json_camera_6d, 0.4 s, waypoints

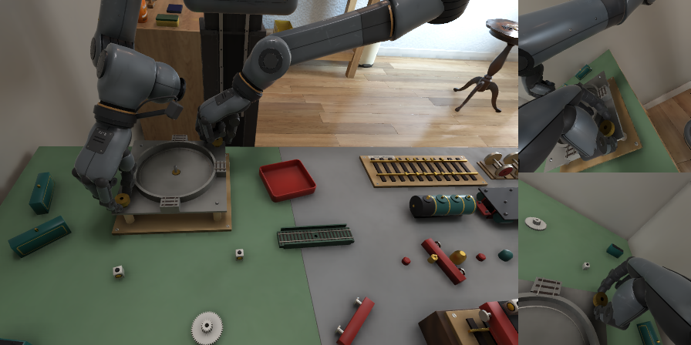R -255 45 532, -9 69 71, -35 65 -68, 8, tips 16 30 123, 25 64 125, 6 45 64, -14 43 57. L -96 -77 672, -7 71 70, 96 -13 23, 18, tips 17 -23 123, 26 -70 124, 6 -43 68, -13 -42 60. Base. Camera 510, 9 -70 -71
{"right": {"position": [-0.255, 0.045, 0.532], "rotation": [0.930, 0.316, -0.185, -0.354, 0.646, -0.676], "gripper": 0.008, "thumb": [0.016, 0.030, 0.123], "index": [0.025, 0.064, 0.125], "middle": [0.006, 0.045, 0.064], "ring": [-0.014, 0.043, 0.057]}, "left": {"position": [-0.096, -0.077, 0.672], "rotation": [-0.260, -0.693, 0.672, 0.963, -0.134, 0.235], "gripper": 0.018, "thumb": [0.017, -0.023, 0.123], "index": [0.026, -0.070, 0.124], "middle": [0.006, -0.043, 0.068], "ring": [-0.013, -0.042, 0.060]}, "base": [0.000, 0.000, 0.000]}

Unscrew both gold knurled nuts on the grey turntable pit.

{"right": {"position": [-0.255, 0.046, 0.531], "rotation": [0.988, -0.035, 0.151, 0.130, 0.717, -0.685], "gripper": 0.000, "thumb": [0.019, 0.042, 0.119], "index": [0.024, 0.049, 0.120], "middle": [0.006, 0.045, 0.064], "ring": [-0.013, 0.043, 0.057]}, "left": {"position": [-0.098, -0.078, 0.671], "rotation": [0.230, -0.672, 0.704, 0.970, 0.216, -0.111], "gripper": 0.019, "thumb": [0.017, -0.023, 0.123], "index": [0.026, -0.071, 0.125], "middle": [0.006, -0.044, 0.075], "ring": [-0.013, -0.040, 0.066]}, "base": [0.000, 0.000, 0.000]}
